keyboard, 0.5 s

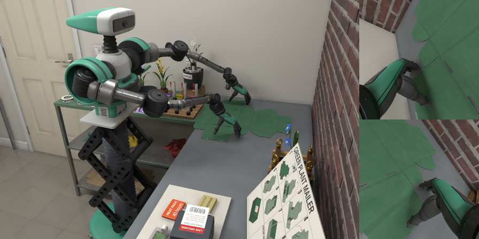R 218 776 1362, -13 99 0, 99 13 4, 96, tips 15 -12 123, 21 104 125, 4 107 125, -13 107 122, -28 101 104. L 357 779 1772, -7 95 32, -97 -14 21, 96, tips 15 12 123, 20 -106 124, 4 -106 125, -13 -107 122, -27 -101 104. Base. Camera 1650, -2 45 89, 100 4 0

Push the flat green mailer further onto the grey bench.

R> f1 L> f2 x1 middle -1 0 0
